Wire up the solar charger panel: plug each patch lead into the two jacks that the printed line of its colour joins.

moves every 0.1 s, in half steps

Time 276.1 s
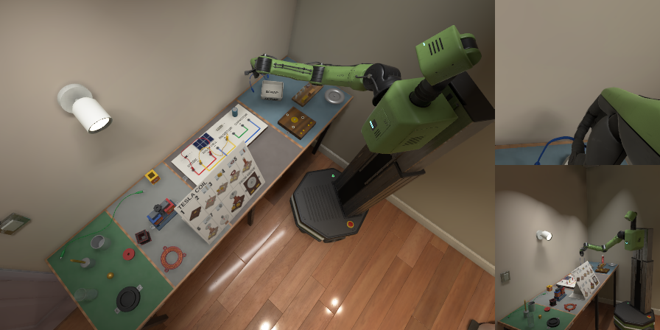C564 R513755515502599514479486597000t518539607i519550608m506545563r490543556e590729487

R516406500508502501500
R515412492512494503500
R514420482514486502500
R511432473517478504500
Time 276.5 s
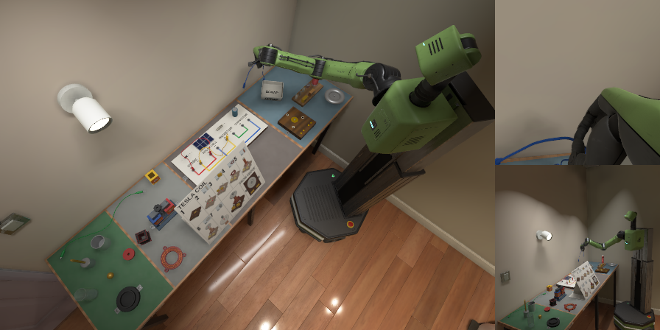C564 R516736513499597523475478594000t518539607i519550608m506545563r490543556e590723492

R506440465517474506500
R503444459517472508500
R503442455515472508500
R502440449515472508500
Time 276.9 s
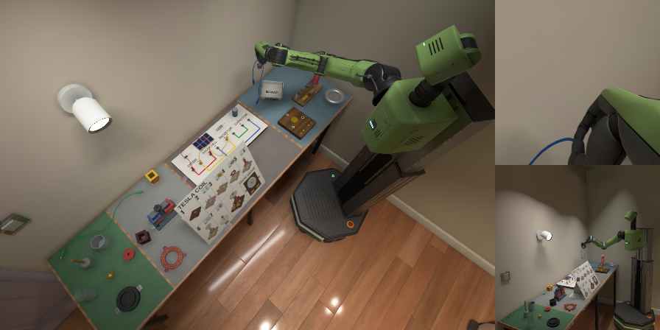C564 R517724506489594533460465585000t518539607i519550608m506545563r490543556e593721495

R499444444513470508500
R490454435507468509500
R481464428501468510500
R474472420497468508500
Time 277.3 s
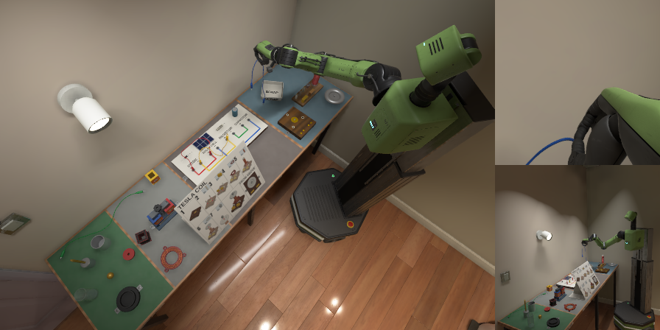C564 R515714493475590535445457572000t518539607i519550608m506545563r490543556e591722494

R472478417495468507500
R470480415495466507500
R468482415495468507500
R468486417495470507500
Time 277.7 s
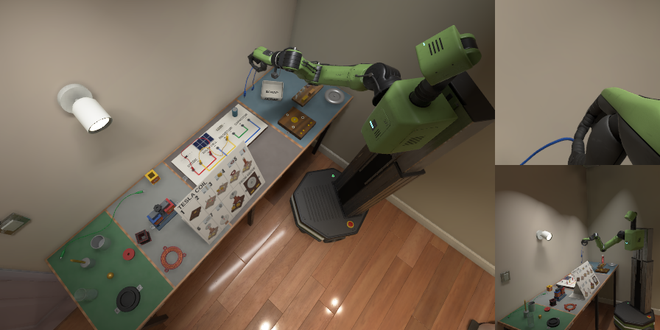C564 R508709476464590525432456559000t518539607i519550608m506545563r490543556e584728483

R466492419493472505500
R464498422495472505500
R463504426494474503500
R464508432494478503500
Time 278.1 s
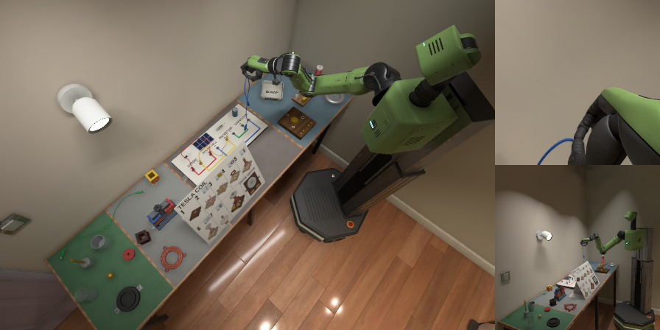C564 R501709460458590513423457546000t518539607i519550608m506545563r490543556e578734470

R464508438494480503500
R469512445494482503500
R474514451496484500500
R479516458496488500500
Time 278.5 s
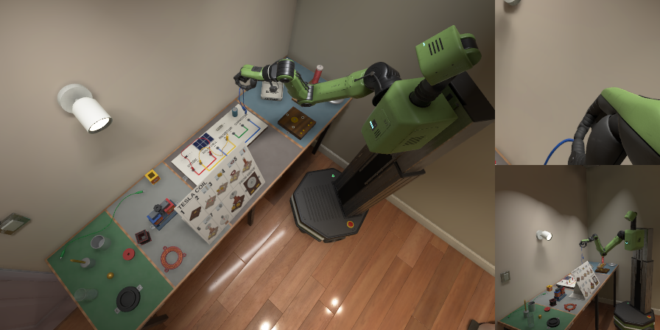C564 R494711448456589504418457537000t518539607i519550608m506545563r490543556e575737460

R484518464496490500500
R486518471498492500500
R491514479498494500500
R495508489
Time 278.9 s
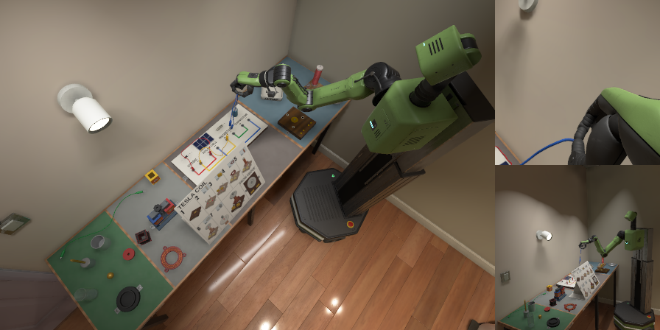C564 R491714442455589500415458533000t518539607i519550608m506545563r490543556e575739455

hold
hold
hold
hold
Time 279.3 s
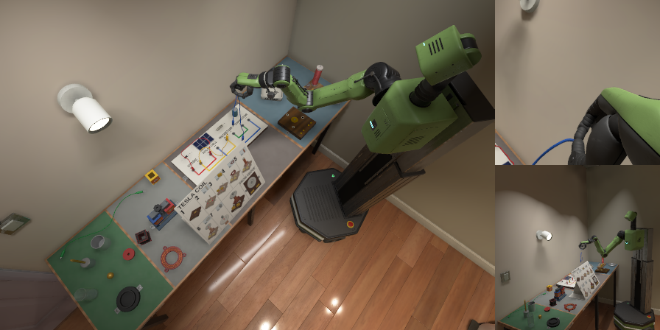C564 R491715441455589499415458533000t518539607i519550608m506545563r490543556e575740454

hold
hold
hold
hold
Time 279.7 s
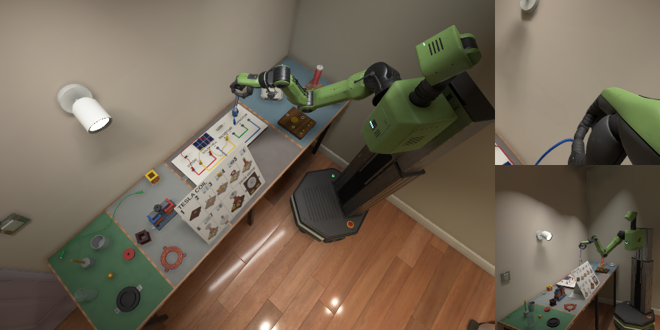C564 R491715441455589499415458533000t518539607i519550608m506545563r490543556e575740454

hold
hold
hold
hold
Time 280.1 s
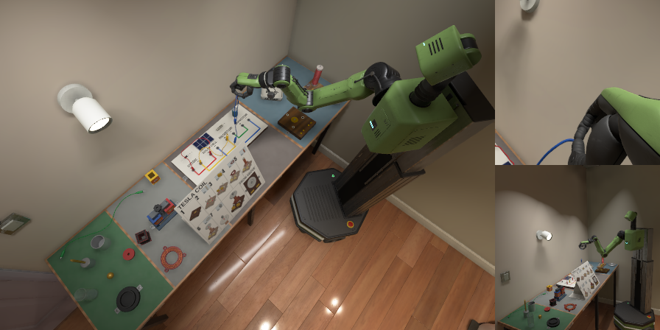C564 R491715441455589499415458533000t518539607i519550608m506545563r490543556e575740454

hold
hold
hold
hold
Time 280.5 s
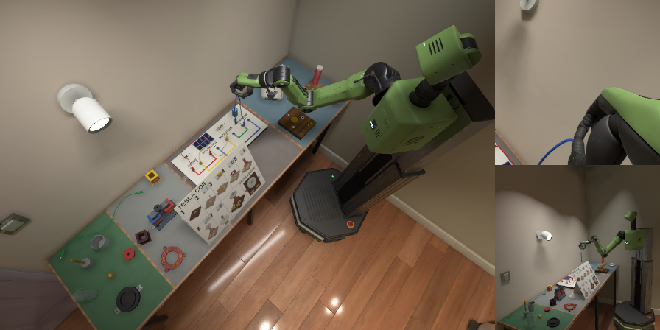C564 R491715441455589499415458533000t518539607i519550608m506545563r490543556e575740454

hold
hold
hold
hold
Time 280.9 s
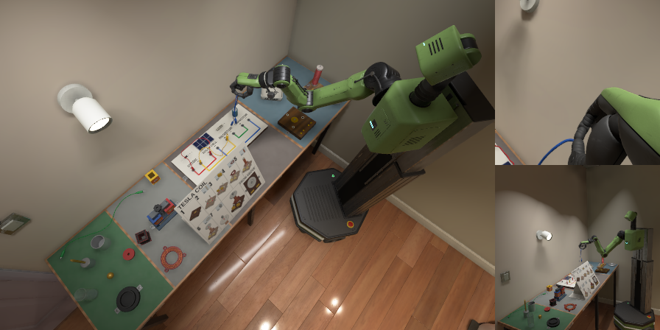C564 R491715441455589499415458533000t518539607i519550608m506545563r490543556e575740454

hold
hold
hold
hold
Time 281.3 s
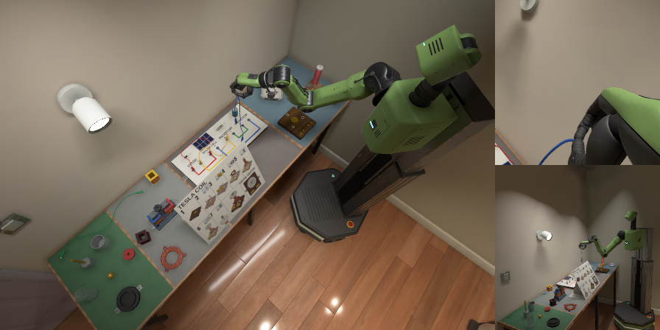C564 R491715441455589499415458533000t518539607i519550608m506545563r490543556e575740454

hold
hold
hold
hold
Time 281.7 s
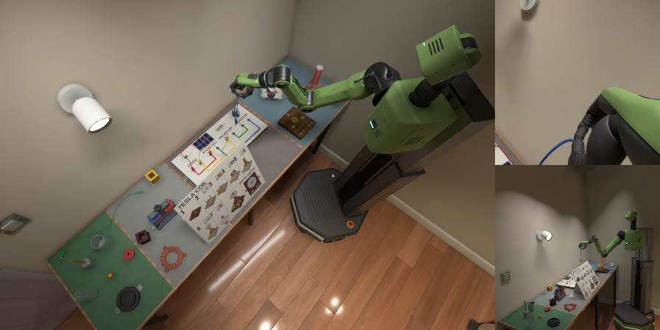C564 R491715441455589499415458533000t518539607i519550608m506545563r490543556e575740454

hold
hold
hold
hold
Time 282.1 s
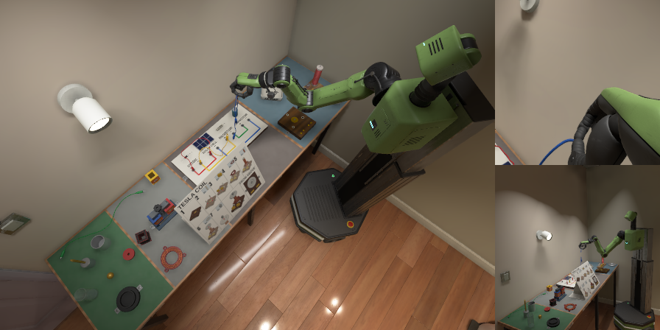C564 R491715441455589499415458533000t518539607i519550608m506545563r490543556e575740454

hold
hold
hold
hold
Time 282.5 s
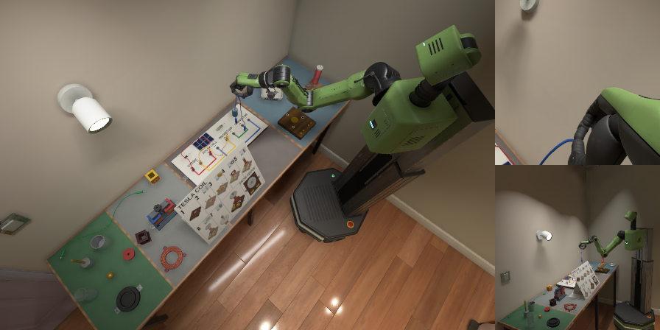C564 R491715441455589499415458533000t518539607i519550608m506545563r490543556e575740454

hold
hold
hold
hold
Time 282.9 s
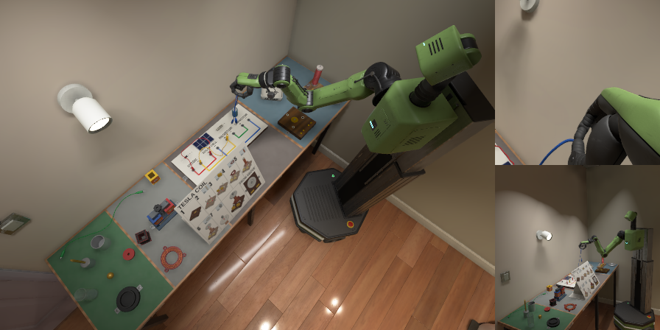C564 R491715441455589499415458533000t518539607i519550608m506545563r490543556e575740454

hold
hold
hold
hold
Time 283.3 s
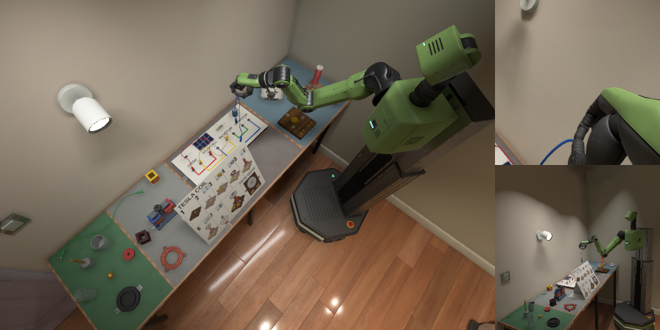C564 R491715441455589499415458533000t518539607i519550608m506545563r490543556e575740454

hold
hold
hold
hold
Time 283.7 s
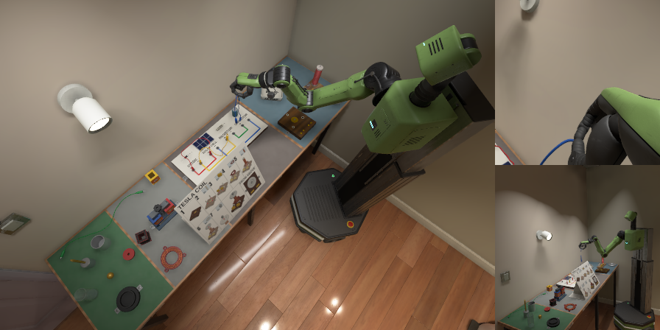C564 R491715441455589499415458533000t518539607i519550608m506545563r490543556e575740454

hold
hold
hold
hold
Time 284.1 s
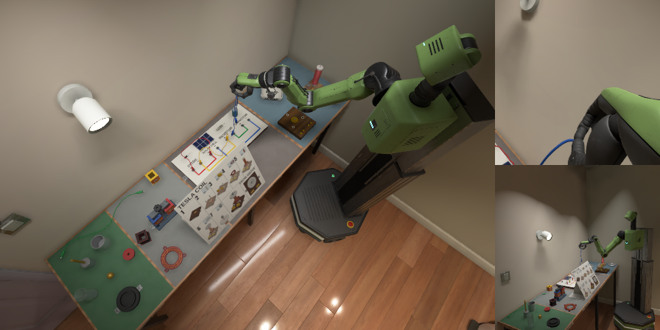C564 R491715441455589499415458533000t518539607i519550608m506545563r490543556e575740454

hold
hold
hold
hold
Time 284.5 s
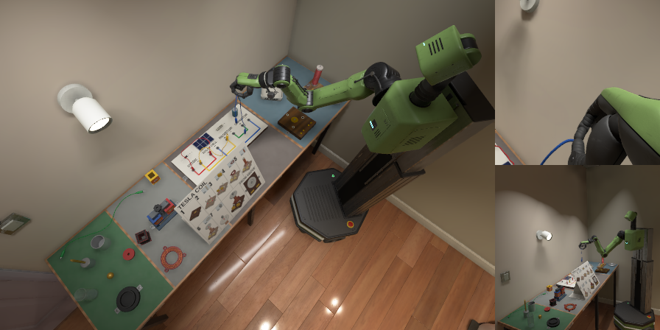C564 R491715441455589499415458533000t518539607i519550608m506545563r490543556e575740454

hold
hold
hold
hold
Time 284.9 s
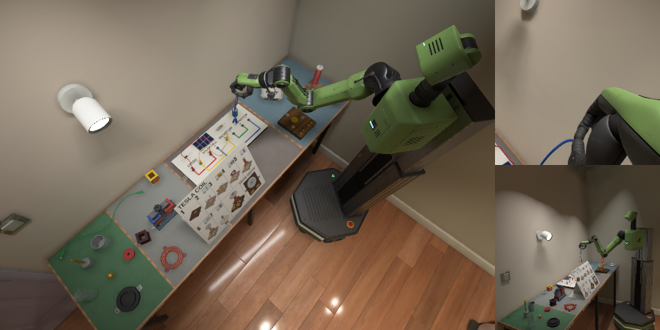C564 R491715441455589499415458533000t518539607i519550608m506545563r490543556e575740454

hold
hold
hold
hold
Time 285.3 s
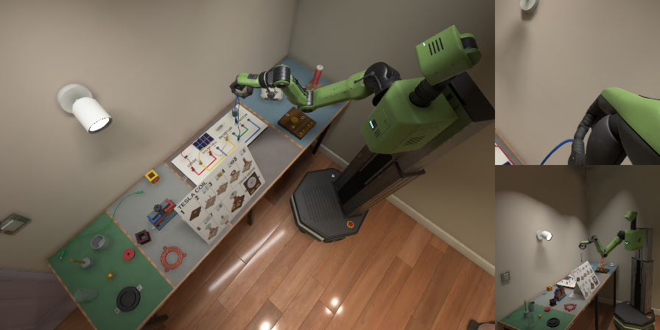C564 R491715441455589499415458533000t518539607i519550608m506545563r490543556e575740454

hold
R504516498500498498500
R509534495500498496500
R513550494500498496500
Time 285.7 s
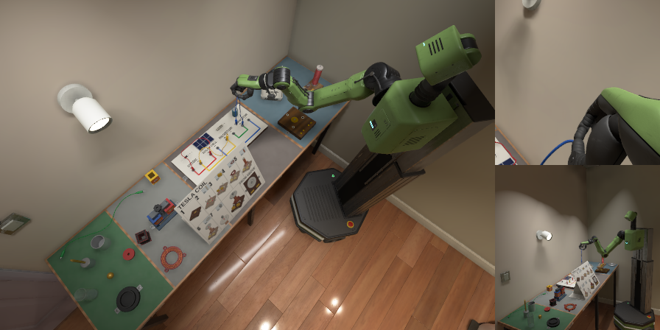C564 R492718441457590499415459532000t518539607i519550608m506545563r490543556e577741454

R518556498500498496500
R521558504502500496500
R523556507501500494500
R523554509
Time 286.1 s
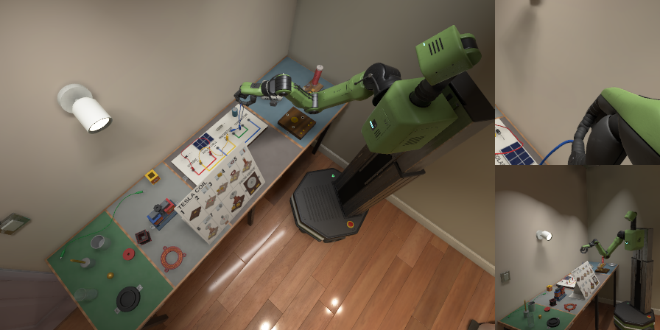C564 R496730441459591499413462531000t518539607i519550608m506545563r490543556e585746457

R525552509502500496500
R529548507501500494500
R535544504
R538540499500498496500
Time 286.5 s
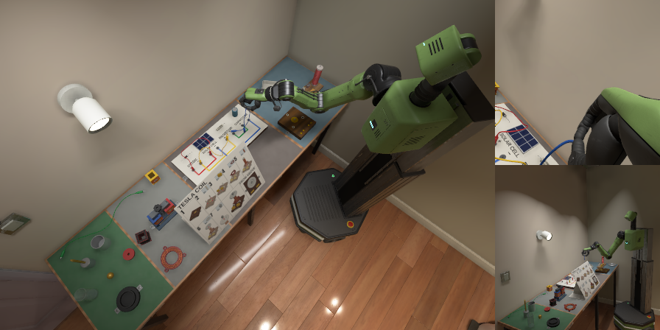C564 R502740443462593500412464531000t518539607i519550608m506545563r490543556e594750461

R542536497502498496500
R545530493500496496500
R547530490499496494500
R547530490499496494500
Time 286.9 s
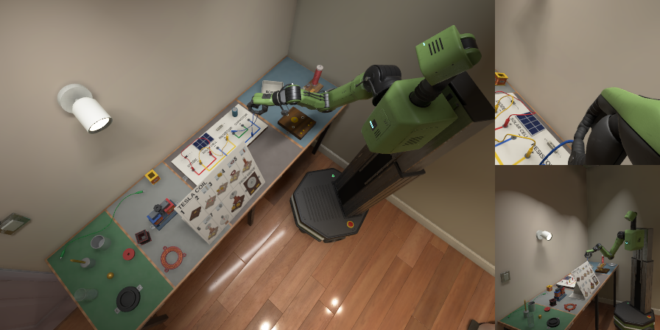C564 R511747442465594499410467529000t518539607i519550608m506545563r490543556e604753464

R547528490499496494500
R547528490500496496500
R547528490500494496500
R547530490499494494500
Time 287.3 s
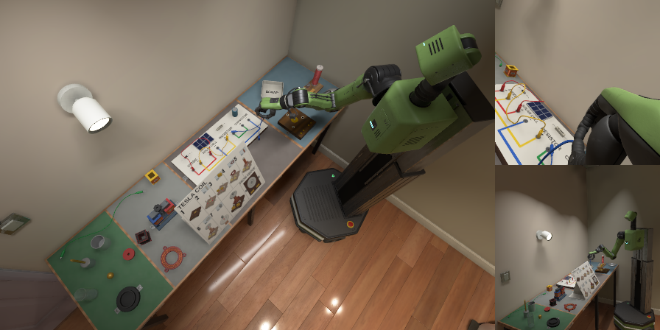C564 R521753440468595498408470526000t518539607i519550608m506545563r490543556e614754467

R547530488499494494500
R546530484499494494500
R546530482497492494500
R546534480497492494500
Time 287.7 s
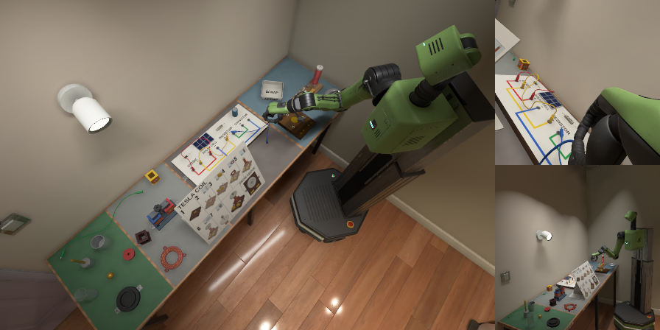C564 R531759437472596496406473522000t518539607i519550608m506545563r490543556e624755467

R546536478497490494500
R544542479497490492500
R541546485497492492500
R536554496499494490500
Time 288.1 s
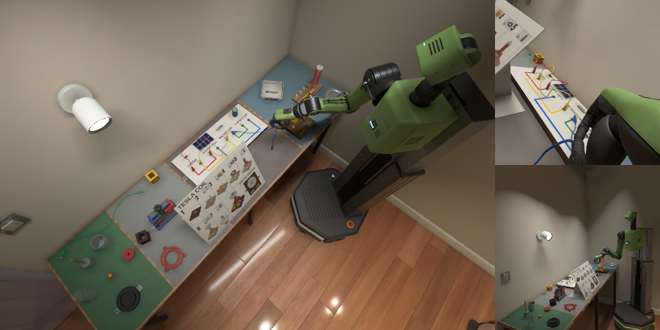C564 R540768434477597493404478517000t518539607i519550608m506545563r490543556e635756466

R533560504499496490500
R527564511499498492500
R526564517501500492500
R527560525503500492500
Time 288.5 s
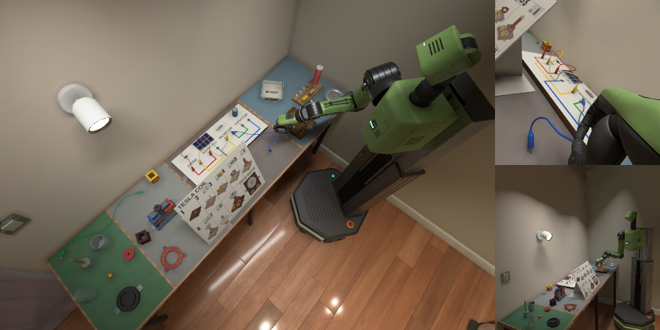C564 R546779435482598492403483515000t518539607i519550608m506545563r490543556e644754468

R528556531503502492500
R527552539503502492500
R525548543505502491500
R526546547505502491500
